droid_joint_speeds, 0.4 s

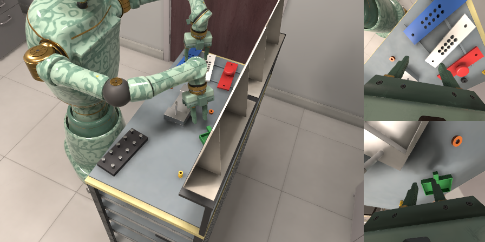R joints 105 8 -95 68 -140 111 -116, 629 -71 77, 25 -22 -94, 65 76 -1, 34. L joints 108 47 -88 107 136 -118 46, 490 214 117, -1 0 -100, 81 58 0, 76. Torso joints 252. Base. Camera 845 -808 984, -23 59 -77, 91 41 4

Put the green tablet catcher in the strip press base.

[-0.07, -0.33, -0.04, -0.58, -0.02, -0.16, -0.14, 0.69, -0.51, 0.21, 0.30, -0.22, -0.35, -0.03, -1.15, 0.31, -0.002, 0.000, 0.000, 0.000]
